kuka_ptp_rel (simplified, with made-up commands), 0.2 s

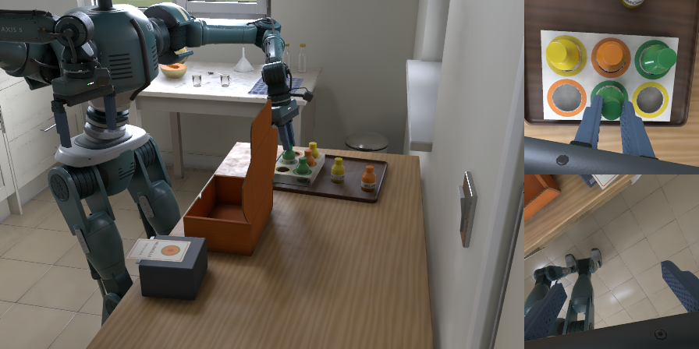R joints -3 114 15 121 117 -87 34, 336 -357 1139, 0 0 -100, 0 -100 0, 110. L joints 84 56 -98 112 70 -73 64, 462 242 938, 23 1 -97, 8 -100 1, 21. Torso joints 447. Base. Camera 1224 -1067 1536, -50 76 -42, 84 54 -1

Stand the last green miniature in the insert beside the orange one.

L: PTP_REL {A1 -1.07, A2 -0.40, A3 -0.35, A4 -0.67, A5 -0.96, A6 0.90, A7 0.17}
L: GRIP(40.3)
